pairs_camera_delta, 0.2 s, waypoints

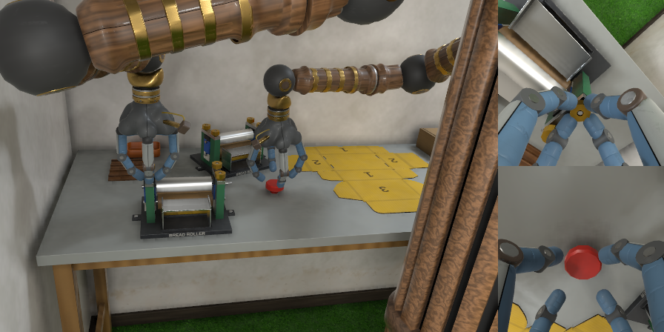R 81 24 1249, 1 86 50, -19 -49 85, 68, tips 0 -43 179, 44 0 179, 0 44 179, -44 0 179. L -237 18 1019, -7 91 42, 21 42 -88, 19, tips 0 19 178, 20 0 178, 1 -20 178, -19 -1 178. Base. Camera 594, 6 -91 -41

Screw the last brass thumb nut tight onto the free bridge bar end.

R: position x=+0 y=+0 z=+0 grip=+1 thumb thumb_x=+0 thumb_y=+0 thumb_z=+0 index index_x=+0 index_y=+0 index_z=+0 middle middle_x=+0 middle_y=+0 middle_z=+0 ring ring_x=+0 ring_y=+0 ring_z=+0 | L: position x=+1 y=-2 z=+0 rotation rx=-1.5 ry=+22.1 rz=+10.0 grip=-15 thumb thumb_x=+0 thumb_y=-19 thumb_z=-11 index index_x=-27 index_y=-1 index_z=-17 middle middle_x=-1 middle_y=+26 middle_z=-16 ring ring_x=+26 ring_y=+3 ring_z=-16 | base forward=+0 left=+0 turn_left=+0.0
